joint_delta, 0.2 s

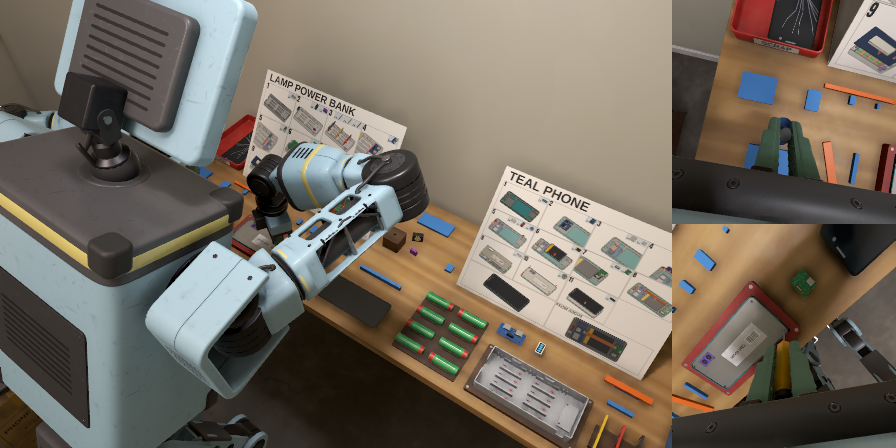R joints 119 16 -115 116 87 -66 131, 363 -34 94, 0 1 -100, -54 -84 -1, 13. L joints 58 69 -55 130 46 -75 59, 434 318 87, 43 0 -90, 0 -100 0, 10. Torso joints 454. Base. Camera -218 -632 1075, 54 40 -75, 59 -81 -1

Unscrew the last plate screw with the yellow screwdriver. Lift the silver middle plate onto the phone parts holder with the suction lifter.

R497503500500498503663487 L500500500500500500500490 B500500500
